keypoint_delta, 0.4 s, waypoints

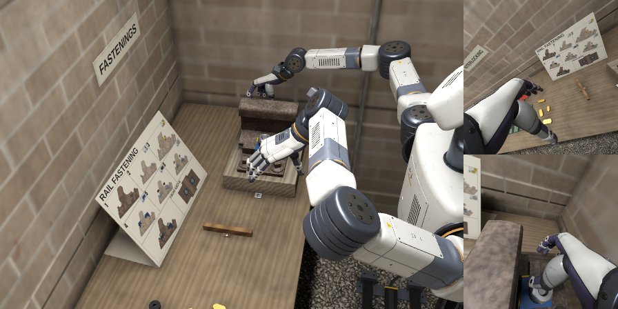R 43 1053 1452, -19 94 -28, -81 1 58, 57, tips 19 8 125, 24 80 125, 7 81 125, -10 40 66, -22 39 59. L 63 824 861, 0 100 0, 100 0 -6, 96, tips 15 12 123, 21 -106 124, 4 -106 125, -13 -107 122, -28 -104 102. Base. Camera 1223, -4 66 75, 100 6 0

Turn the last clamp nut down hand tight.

R530501535493501505507500495t496508500i500501500m500501500r500500500l500500500 L500500502500499499500499499 B500500499
